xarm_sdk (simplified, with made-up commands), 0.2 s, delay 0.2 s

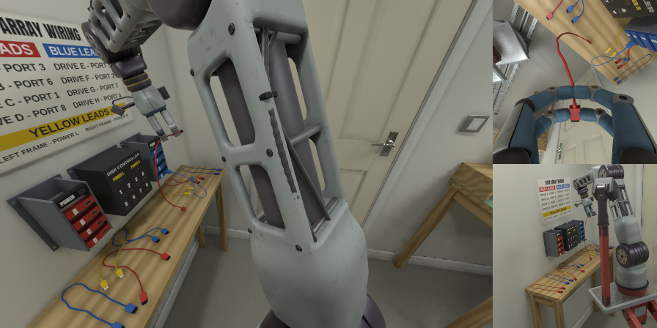R 813 -20 1210, -4 -29 -96, 99 -17 1, 0, tips 18 -6 131, 18 4 130, -18 14 130, -18 -14 130. Base. Camera 277 132 1414, 65 -56 -51, -65 -76 0
arm.set_servo_cartesian([812.5, -19.7, 1209.7, 179.5, 16.7, 80.2])
arm.set_gripper_position(0)
arm.move_thumb(18.4, -6.2, 130.9)
arm.move_index(18.4, 4.1, 130.3)
arm.move_middle(-18.4, 13.5, 130.4)
arm.move_ring(-18.4, -14.2, 130.4)
base.move(0.0, 0.0, 0.0)

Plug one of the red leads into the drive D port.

arm.set_servo_cartesian([780.3, 34.5, 1271.8, 179.8, 19.8, 96.9])
arm.set_gripper_position(2)
arm.move_thumb(18.7, 18.4, 105.8)
arm.move_index(18.4, -30.3, 91.5)
arm.move_middle(-18.4, -23.3, 95.8)
arm.move_ring(-18.4, 22.7, 95.0)
base.move(0.0, 0.1, 0.0)
